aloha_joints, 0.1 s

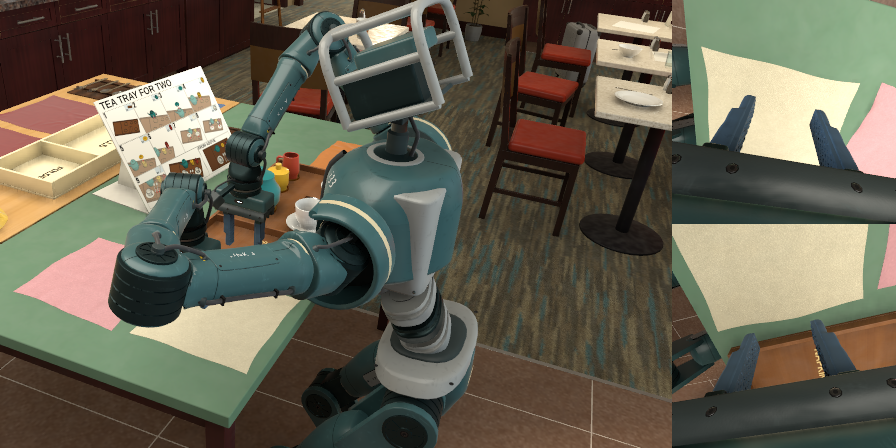R joints 137 1 -123 113 -48 52 172, 317 24 120, 1 0 -100, 100 0 1, 55. L joints 123 64 -115 135 -77 83 -22, 314 230 120, 0 0 -100, 100 0 0, 58. Torso joints 326. Base. Camera -221 1007 810, 29 -82 -49, -93 -37 8
[2.141, 1.114, -2.009, 2.362, -1.339, 1.457, -0.386, 0.53, 2.394, 0.017, -2.138, 1.974, -0.832, 0.907, 3.009, 0.50, 0.326, 0.000, 0.000, 0.000]

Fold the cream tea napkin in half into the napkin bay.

[2.065, 1.105, -2.063, 2.377, -1.448, 1.385, -0.351, 0.53, 2.372, -0.051, -2.217, 1.987, -0.851, 0.794, 3.010, 0.50, 0.326, 0.000, 0.000, 0.000]
